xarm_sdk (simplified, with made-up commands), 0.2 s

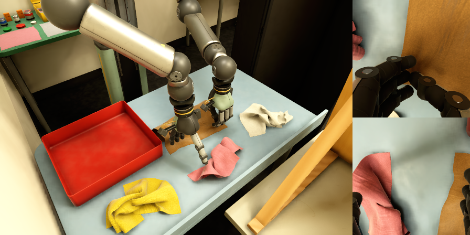R 588 -109 62, 22 0 -98, -98 0 -22, 126, tips 0 -75 145, 23 74 147, 0 74 147, -23 74 147. L 537 72 44, 2 0 -100, -100 -1 -2, 0, tips 0 6 144, 23 -3 146, 0 -8 148, -23 -2 146. Base. Camera 974 -440 714, -58 41 -70, 60 80 -2
right.set_servo_cartesian([587.8, -108.7, 61.6, -167.5, -0.2, -89.8])
right.set_gripper_position(850)
right.move_thumb(0.0, -75.3, 145.0)
right.move_index(23.0, 74.0, 146.5)
right.move_middle(0.0, 74.4, 146.6)
right.move_ring(-23.0, 74.5, 146.8)
left.set_servo_cartesian([536.9, 72.3, 44.2, -178.6, 0.1, -89.4])
left.set_gripper_position(0)
left.move_thumb(0.0, 5.8, 143.9)
left.move_index(23.0, -3.2, 145.5)
left.move_middle(0.0, -8.3, 147.7)
left.move_ring(-23.0, -2.5, 145.8)
base.move(0.0, 0.0, 0.0)

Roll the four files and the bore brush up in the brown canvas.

right.set_servo_cartesian([596.4, -108.6, 58.6, -165.1, -0.4, -89.9])
right.move_thumb(0.0, -76.2, 145.0)
right.move_index(23.0, 74.6, 146.6)
right.move_middle(0.0, 74.1, 146.7)
right.move_ring(-23.0, 74.5, 146.5)
left.set_servo_cartesian([539.0, 71.7, 37.1, -178.1, -0.1, -89.6])
left.move_thumb(0.0, 4.8, 143.8)
left.move_index(23.0, -3.6, 145.7)
left.move_middle(0.0, -3.8, 145.9)
left.move_ring(-23.0, -2.8, 145.9)
